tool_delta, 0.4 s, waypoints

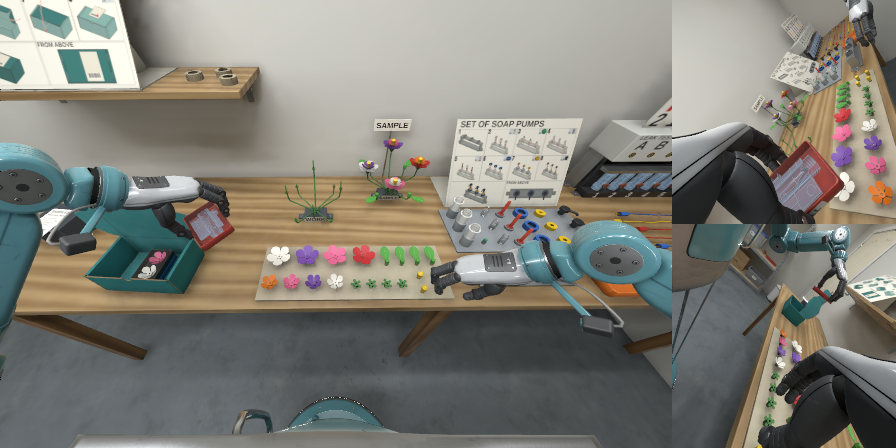R 236 424 200, -7 99 9, -96 -9 27, 40, tips 15 20 124, 21 74 125, 4 74 125. L -259 328 303, 9 98 17, -74 19 -65, 60, tips 15 -9 125, 21 -83 125, 4 -84 126. Base. Head 0 48. Camera 586, 0 74 67, 100 0 0

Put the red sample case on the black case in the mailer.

R501502500500500500499t500500500i500500500m500500500 L499502500500500500485t502465493i499523496m500513498 B501547496 E500499
